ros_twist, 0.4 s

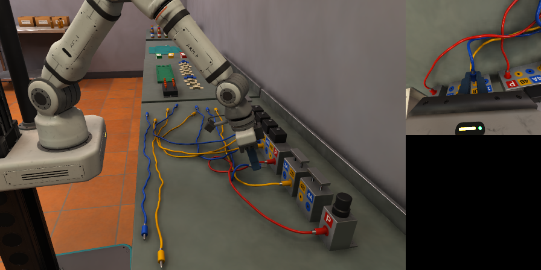R 606 -282 945, 32 -10 -94, 30 96 0, 13. Base. Camera 303 -938 1377, 20 88 -44, 98 -22 1

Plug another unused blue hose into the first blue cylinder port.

twist: {linear: {x: 0.051, y: 0.029, z: -0.067}, angular: {x: 0.00, y: 0.00, z: 0.51}}
gripper: {position: 0.000}
cmd_vel: {linear: {x: 0.000, y: 0.000}, angular: {z: 0.000}}
